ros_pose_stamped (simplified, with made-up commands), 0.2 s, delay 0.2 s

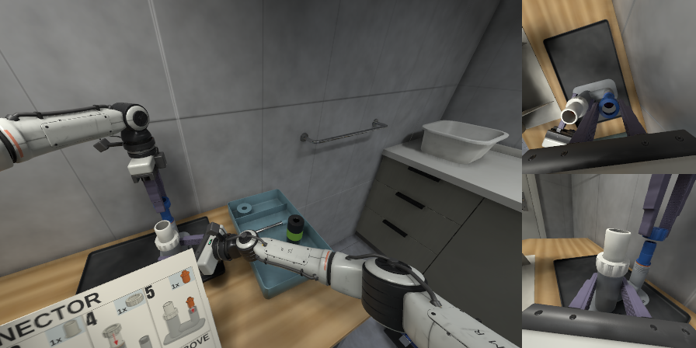R 514 270 74, 16 94 -31, 99 -17 0, 51. L 601 303 189, 0 0 -100, 95 31 0, 45. Base. Camera 159 0 566, 85 0 -53, 0 -100 0
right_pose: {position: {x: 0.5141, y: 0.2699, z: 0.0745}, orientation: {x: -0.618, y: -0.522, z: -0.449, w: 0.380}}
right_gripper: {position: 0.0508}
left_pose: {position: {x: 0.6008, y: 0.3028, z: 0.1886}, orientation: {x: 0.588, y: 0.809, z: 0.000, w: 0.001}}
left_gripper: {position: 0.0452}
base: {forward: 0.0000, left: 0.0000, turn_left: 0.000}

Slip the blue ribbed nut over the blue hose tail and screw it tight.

right_pose: {position: {x: 0.5141, y: 0.2699, z: 0.0745}, orientation: {x: -0.618, y: -0.521, z: -0.449, w: 0.380}}
right_gripper: {position: 0.0300}
left_pose: {position: {x: 0.5995, y: 0.3023, z: 0.1596}, orientation: {x: 0.588, y: 0.809, z: 0.000, w: 0.000}}
left_gripper: {position: 0.0364}
base: {forward: -0.0001, left: 0.0000, turn_left: 0.000}
